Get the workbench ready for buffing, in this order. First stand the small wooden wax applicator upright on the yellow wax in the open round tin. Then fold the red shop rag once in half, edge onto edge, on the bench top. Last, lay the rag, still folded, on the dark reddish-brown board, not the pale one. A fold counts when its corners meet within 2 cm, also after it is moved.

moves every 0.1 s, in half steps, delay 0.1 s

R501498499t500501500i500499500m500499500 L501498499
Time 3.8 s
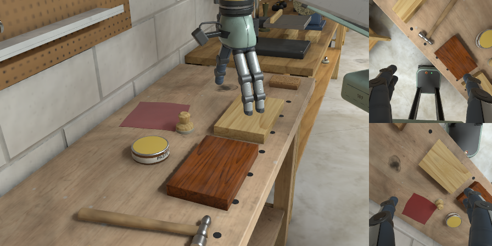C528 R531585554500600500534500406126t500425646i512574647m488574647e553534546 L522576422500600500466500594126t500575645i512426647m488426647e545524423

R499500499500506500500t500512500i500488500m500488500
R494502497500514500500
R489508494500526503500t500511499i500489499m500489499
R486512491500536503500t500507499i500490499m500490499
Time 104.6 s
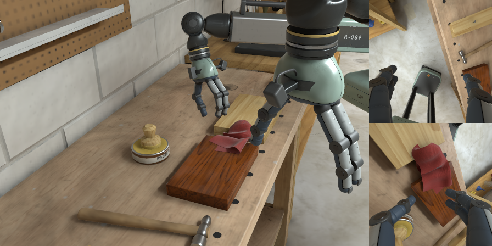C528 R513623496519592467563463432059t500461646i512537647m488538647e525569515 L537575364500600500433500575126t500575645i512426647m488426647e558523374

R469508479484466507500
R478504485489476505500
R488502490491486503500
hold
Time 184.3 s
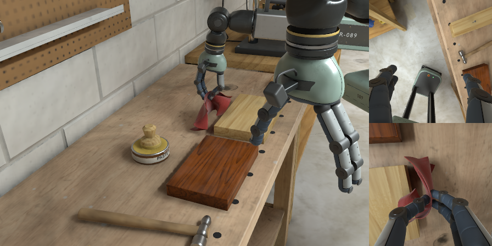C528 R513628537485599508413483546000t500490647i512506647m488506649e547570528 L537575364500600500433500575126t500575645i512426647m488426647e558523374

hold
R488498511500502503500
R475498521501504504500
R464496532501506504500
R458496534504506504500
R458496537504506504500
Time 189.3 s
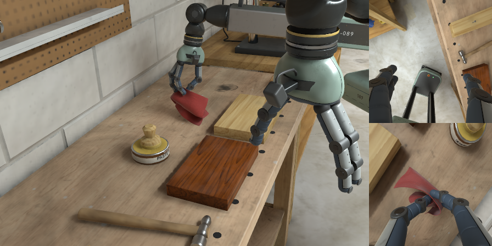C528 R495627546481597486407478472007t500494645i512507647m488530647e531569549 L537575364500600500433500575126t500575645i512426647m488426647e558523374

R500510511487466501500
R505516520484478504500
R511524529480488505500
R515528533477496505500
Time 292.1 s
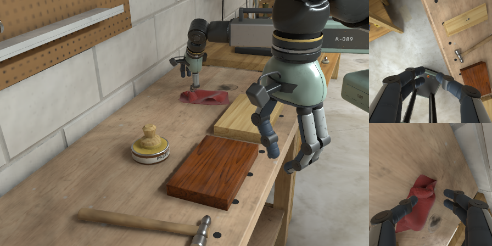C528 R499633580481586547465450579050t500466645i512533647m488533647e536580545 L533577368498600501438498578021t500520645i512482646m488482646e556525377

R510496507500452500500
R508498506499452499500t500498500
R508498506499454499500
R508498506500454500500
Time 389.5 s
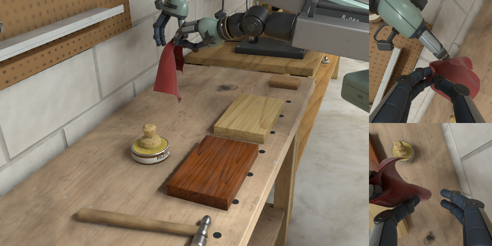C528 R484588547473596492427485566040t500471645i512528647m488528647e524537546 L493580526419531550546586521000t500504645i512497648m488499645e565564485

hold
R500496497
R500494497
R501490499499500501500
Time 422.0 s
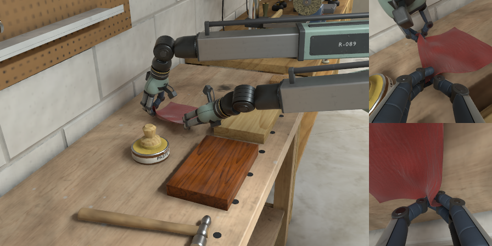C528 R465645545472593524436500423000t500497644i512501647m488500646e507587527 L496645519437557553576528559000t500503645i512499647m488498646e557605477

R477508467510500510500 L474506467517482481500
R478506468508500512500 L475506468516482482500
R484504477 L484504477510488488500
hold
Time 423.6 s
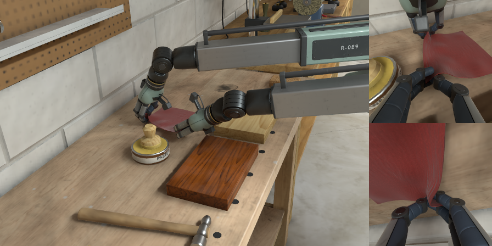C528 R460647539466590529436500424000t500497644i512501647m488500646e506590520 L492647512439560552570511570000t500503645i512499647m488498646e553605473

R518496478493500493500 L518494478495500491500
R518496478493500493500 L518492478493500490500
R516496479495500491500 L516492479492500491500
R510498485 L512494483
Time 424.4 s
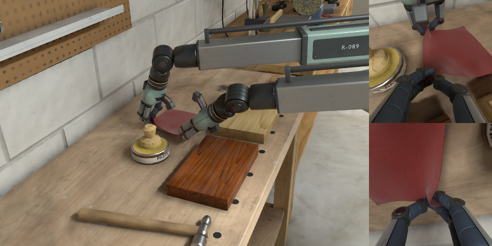C528 R464647534472593524436501423000t500497644i512501647m488500646e507588518 L496646507443567548571510569000t500503645i512499647m488498646e554601471

Rt500507496i500493496m500494496 Lt500490494i500509494m500507496
Rt500495499i500506499m500507499 Lt500503498i500497498m500496499
Rt500483501i500520500m500520500 Lt500516501i500487500m500485501
Rt500477502i500519500m500518500 Lt500521501i500483500m500481501
Rt500476502i500524500m500521501 Lt500522502i500477501m500483502
Rt500487501i500513501 Lt500512501i500485500
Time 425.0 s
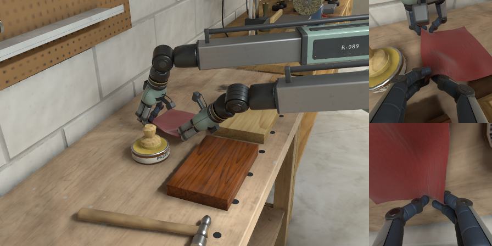C528 R464647534472593524436501423018t500481645i512516646m488516646e507588518 L496646507443567548571510570015t500518645i512487646m488484646e554601471

Rt500495500 Lt500504500i500492500
Ri500501500 Li500499500m500498500
Rt500501500m500501500 Lt500499500
hold
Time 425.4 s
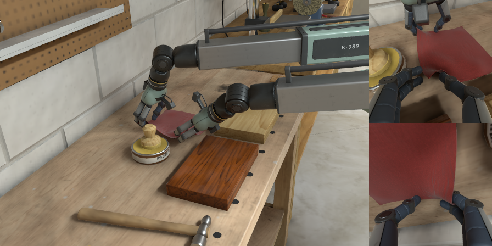C528 R464647534472593524436501423036t500473646i512526646m488526646e507588518 L496646507443567548571510570030t500524645i512477646m488477647e554601471

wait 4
R499492499 L504494496
R496480498 L513490490
R493470501501500501500 L520482484
R491464503 L525476482499498499500
R494460506 L524466488496498493500
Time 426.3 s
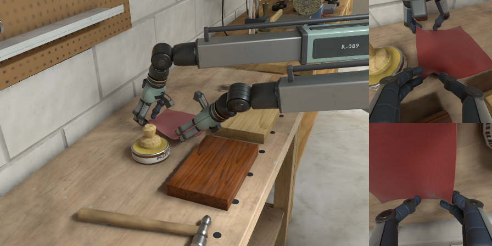C528 R463644534472593525436501423036t500473646i512526646m488526646e506585518 L498645506443567548571510570030t500524645i512477646m488477647e557599469

R500452511499500499500 L523452501493496484500
R512452524494500494500 L525446518488494476500
R527456540490500490500 L529450539485490470500
R541472555486500485500 L532466557482488467500
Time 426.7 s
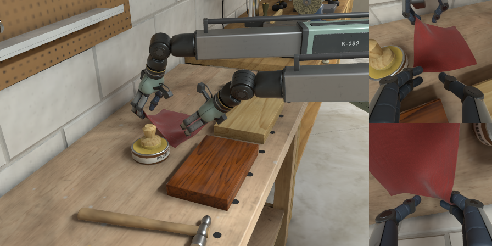C528 R464636537473593523436500423036t500473646i512526646m488526646e506578523 L502637506449575543570507571030t500524645i512477646m488477647e557588474

R551490562485500484500 L535484572482488467500
R552502564486500483500 L533498573482490470500
R548508556489500486500 L531504564485492476500
R536506541492500488500 L520502544491494484500
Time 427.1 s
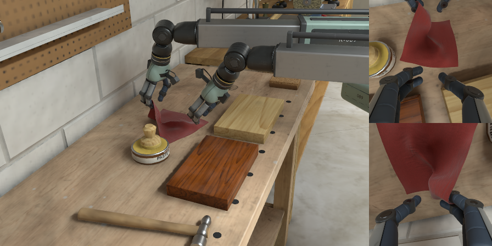C528 R472635547482597515436500423036t500473646i512526646m488526646e508576536 L508635518462587531566501575030t500524645i512477646m488477647e554581490

L512500522496498490500
hold
hold
hold
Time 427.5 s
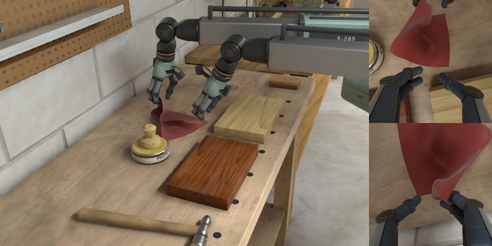C528 R476636551486598512436500423036t500473646i512526646m488526646e509576539 L510636522467590528565500576030t500524645i512477646m488477647e553580494

hold
R497500497497508503500 L494500500501502504500t500509500i500491500m500491500
R492504494494516506500 L487502498501506507500
R486508491491526508500 L482502498503508511500
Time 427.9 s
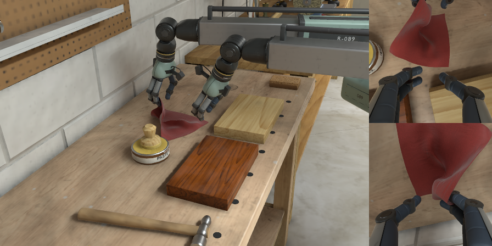C528 R475636551485598511433498426036t500473646i512526646m488526646e509577539 L509636522466589529566501575041t500530645i512472647m488472647e553581494

R481512488490534510500 L480502497503510511500m500496500
R478512485487540512500 L480502497504510513500
R478514485488542514500 L480502497505512511500
R478514485487542515500 L479502498504512513500
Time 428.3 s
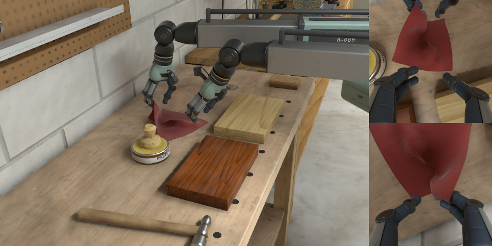C528 R471639549481598508419489443036t500473646i512526646m488526646e508579539 L506637522462586533570504571048t500533645i512468646m488468647e552583491

R478514485488540514500 L479502498504512513500
R476514487485540514500 L479504498503512511500
R478514485485540514500 L479504498503510511500
R478514488485542514500 L479502498503510511500
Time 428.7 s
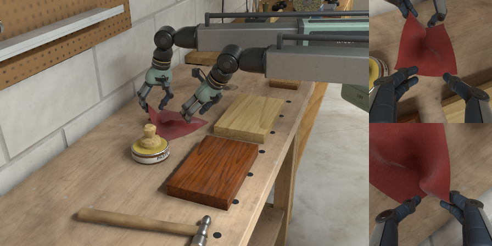C528 R467642547475597506409478466036t500473646i512526646m488526646e507582538 L502638522458583537575508566048t500533645i512468646m488468647e550586489

R479512487488540514500 L480502497504510513500
R482510490490534510500 L482502498504510510500
R488508490491524508500 L484502498504510510500
R492504494494514506500 L489500500
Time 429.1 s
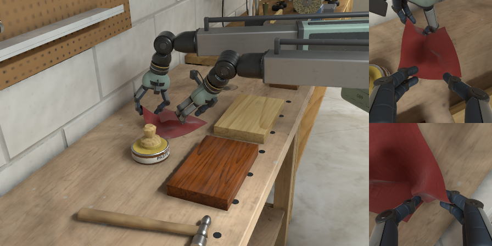C528 R463644545470595506405470487036t500473646i512526646m488526646e507585537 L498638522455579542578511562048t500533645i512468646m488468647e548588487

hold
hold
hold
L501500499
L493510498501498501500
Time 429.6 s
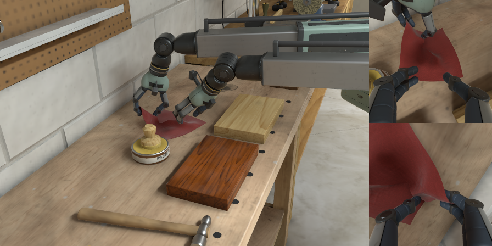C528 R463645545468595505405469490036t500473646i512526646m488526646e507585537 L497639522455578543578512561048t500533645i512468646m488468647e548589487

L484524501501496501500
L479534501501494501500
L479540504
L483538505501496501500
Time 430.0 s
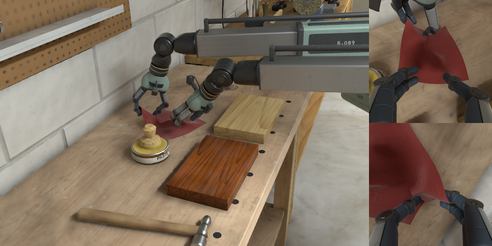C528 R463645545468595505405469490036t500473646i512526646m488526646e507585537 L494644523453578542577512563048t500533645i512468646m488468647e546594487

L489534505
L496520504
L499508501
hold
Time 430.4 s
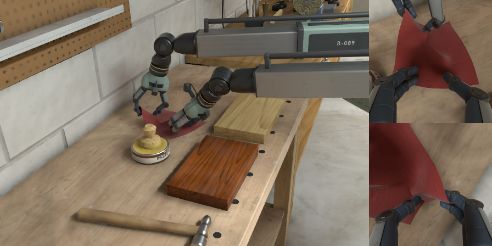C528 R463644545468595505405469490036t500473646i512526646m488526646e507585537 L492649524452577542576512564048t500533645i512468646m488468647e544598488

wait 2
L501498499
L501500499
L501502499
L501504499
L501504499
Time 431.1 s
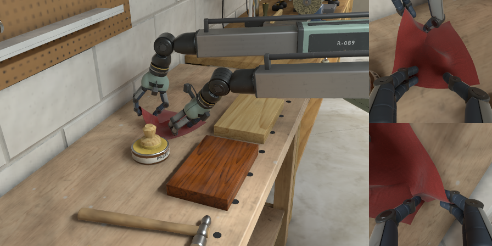C528 R463644545468595505405469490036t500473646i512526646m488526646e507585537 L492649524452577542576512564048t500533645i512468646m488468647e544598488

hold
hold
R499498496501500501500 L510504499500498503500
R497498494503500503500 L517504500501496504500
R497498491504498504500 L525504501503492506500
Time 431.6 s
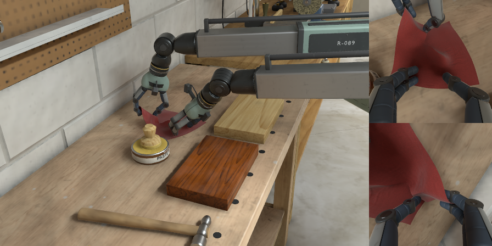C528 R463645544468594506406468490036t500473646i512526646m488526646e507586537 L493649524451576542575513565046t500531645i512468646m488468647e546599488

R497498491503498506500 L527502502503492506500
R496500490503496506500 L530502505503492506500t500504501
R496500490503498506500 L528502506503492506500
R495500489503498506500 L528502506504492504500t500505502
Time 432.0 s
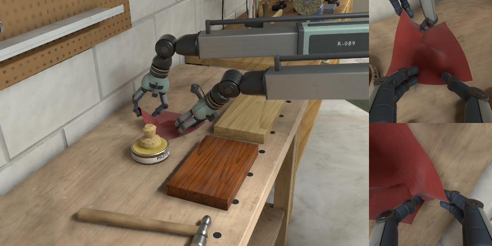C528 R462645543465593507407466488036t500473646i512526646m488526646e508586535 L498649524446574541571513569045t500531645i512468646m488468647e553600489

R496498490503498506500 L528502506504492504500
R497498489503496506500 L527502508503492506500t500505501
R497498489503496506500 L528504509503492506500t500505501
R496500487503498506500 L528504509503492506500t500505501
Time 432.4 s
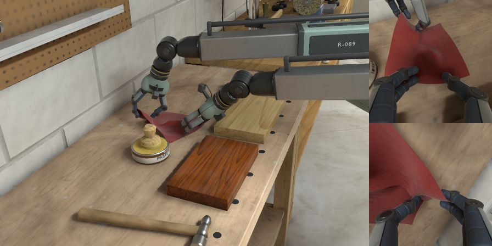C528 R461645541461592507408463486036t500473646i512526646m488526646e509587533 L502649526442571540567514573046t500532646i512468646m488468647e559601490

R496500487504498504500 L525504509504492504500t500506501
R489498491 L520504506
R485496495
R479494501 L504502502499498501500t500506500
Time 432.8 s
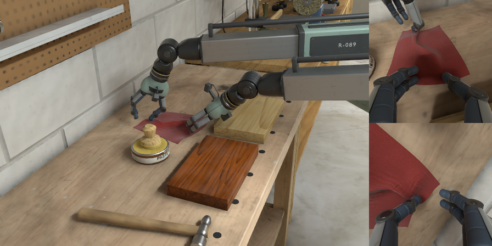C528 R459645540459591509409461484036t500473646i512526646m488526646e509588531 L505649527439569540564513575047t500532646i512468646m488468647e564603491

R479494504
R479494504
R480494502
hold
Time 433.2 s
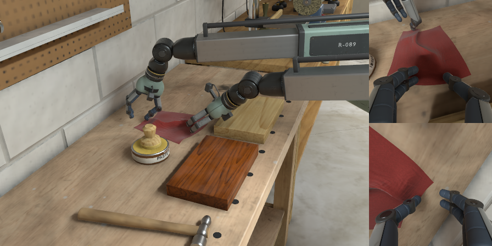C528 R456644541460591509409461484036t500473646i512526646m488526646e505587532 L505649527439569539564514576048t500534645i512468646m488468647e564603492

R494496500
hold
hold
R504480504504494502500t500505500i500496500m500496500
R510464510507486502500 Lt500504501
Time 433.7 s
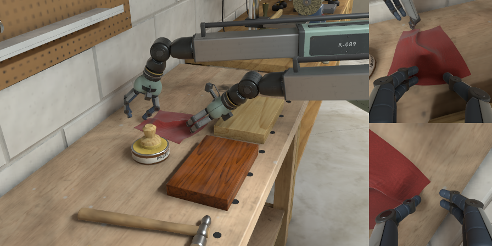C528 R455644541459591509409461483035t500473646i512525646m488526646e505587532 L505649527439569539564514576048t500534645i512468646m488468647e564603492

R523458522511476497500t500505500i500496500m500496500
R536466532514468492500t500501500i500500501m500499500
R544478541517464486500t500505499i500497500m500497500
R545488545517462483500t500501500i500498500
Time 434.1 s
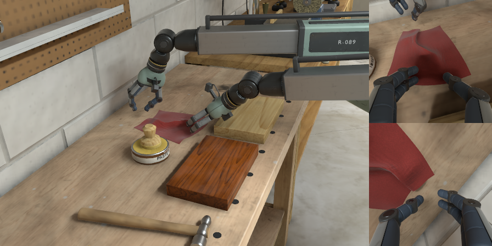C528 R460638546461592509413466465027t500478645i512522647m488522646e509581536 L505649527439569539564514576048t500534645i512468646m488468647e564603492

R544494544517462481500t500505499i500496499
R544498544516464479500t500499500i500499500
R540498542515464478500
R537498539515464478500
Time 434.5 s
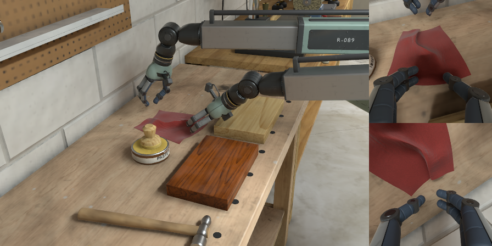C528 R468637554470595511420481444023t500480645i512520646m488520646e511579542 L505649527439569539564514576048t500534645i512468646m488468647e564603492

R533498540513464476500
R532500536513466476500 Lt500503501
R526500530512472481500
R518500522510478485500
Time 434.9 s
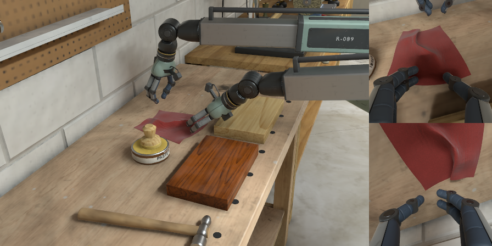C528 R474638560480597513432496427024t500479645i512520647m488520646e510578546 L505649527439569539564514576048t500533646i512468646m488468647e564603492

R510498513
hold
hold
R501498499500500500500
hold
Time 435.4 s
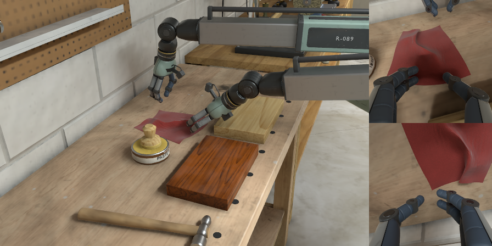C528 R475638562483597514436500423024t500479645i512520647m488520646e510578547 L505649527439569539564514576048t500533646i512468646m488468647e564603492

R500498497
R497502491494500503500
R496510482489500505500
R494518470479500509500
R492526463473498512500
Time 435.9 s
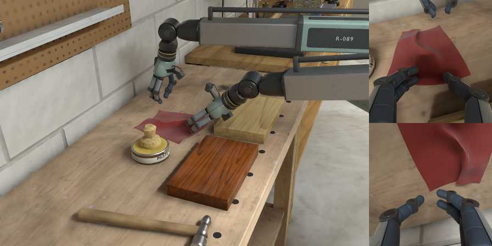C528 R474639559480598509436494424024t500479645i512520647m488520646e510580548 L505649527439569539564514576048t500533646i512468646m488468647e564603492

R492530463471498511500
R492532469476498509500
R495534480484500507500 Lt500504500
R497532489
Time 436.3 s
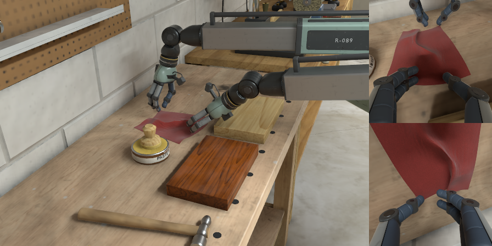C528 R473645554475597494437479425024t500479645i512520647m488520646e512585550 L505649527439569539564514576048t500533646i512468646m488468647e564603492

R500524494
hold
hold
Lt500503501
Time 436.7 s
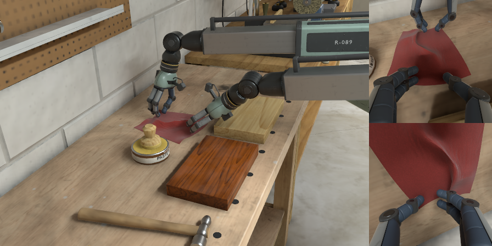C528 R473648553474596493437478425024t500479645i512520647m488520646e513588551 L505649527439569539564514576048t500533645i512468646m488468647e564603492

hold
hold
R500500500
hold
R500502500
R501504499
hold
Rt500499501
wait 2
R508502506
R517502512t500498501
R524502519
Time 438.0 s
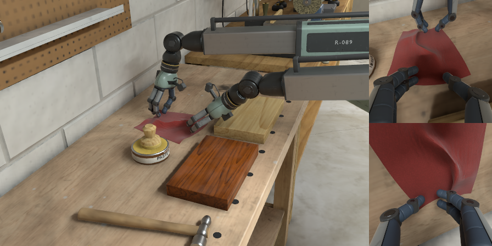C528 R474649554474596493437478425022t500481645i512520647m488520646e514588551 L505649527439569539564514576048t500533646i512468646m488468647e564603492

R526502522t500496501
R528502521t500496502
R528502521t500495502
R529502519
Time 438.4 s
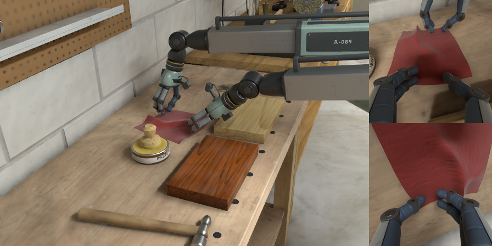C528 R478649558474596493437478425022t500481645i512520647m488520646e518588554 L505649527439569539564514576048t500533646i512468646m488468647e564603492

R529502519
R529502519t500494501 Lt500503500
R531502518
R531502518
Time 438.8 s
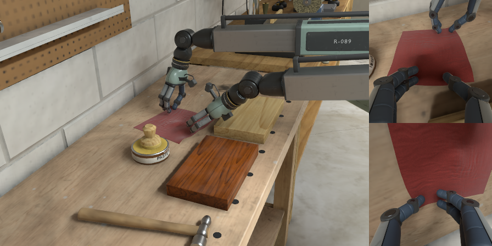C528 R483648561474596493437478425023t500480645i512520647m488520646e522588557 L505649527439569539564514576048t500533645i512468646m488468647e564603492

R528502515
R518502510t500495502
hold
hold
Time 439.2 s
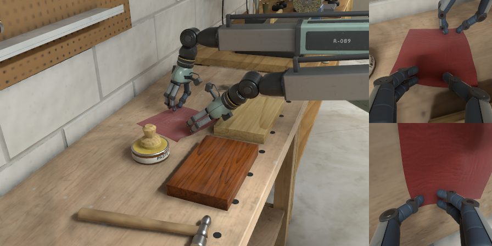C528 R486648563474596493437478425024t500479646i512520647m488520646e526588559 L505649527439569539564514576048t500533645i512468646m488468647e564603492

hold
R500490497t500489501i500506500m500506500 L501492499499502499500t500502501
R494476494501500499500t500480500i500512500m500512500 L499482499496502496500
R482470481506502494500t500479499 L494474500492502488500
R468472469510504490500t500491499 L489472500486502483500t500499500
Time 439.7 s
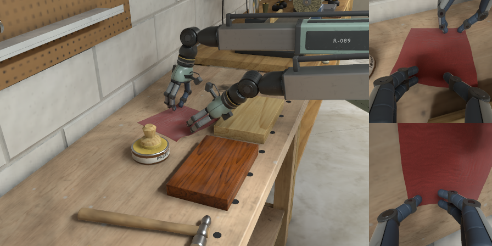C528 R486647563474596494437478425043t500467646i512527647m488527646e524585558 L505648527440570539564514575050t500535646i512468646m488468647e563600492

R457482458513506488500t500502499 L486478500484502477500
R452490455516506488500t500507500 L484482501482502473500
R455494455516506488500 L487488501485502476500t500499500
R460494461514506489500 L490490501488502481500
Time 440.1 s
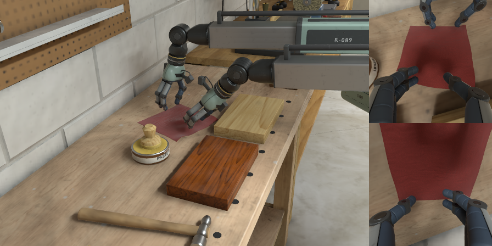C528 R479644557481598502434489426050t500465645i512532647m488532646e513583547 L503645527451581532567512573049t500534646i512468646m488468647e554592497

R475494474509504492500
R488496487 L499494499
hold
hold
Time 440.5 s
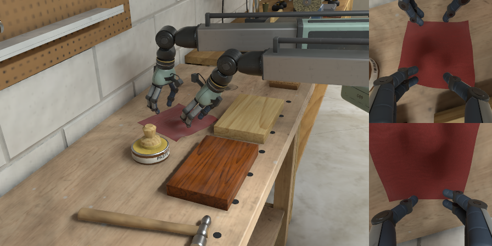C528 R475643553486599507432496427048t500466645i512532647m488532646e508582543 L502644527456585529568511572048t500534646i512468646m488468647e551590498

hold
R503508503500502500500 L501508499499502499500
R506520506499504499500 L503518500
R507528507 L503526503497504497500
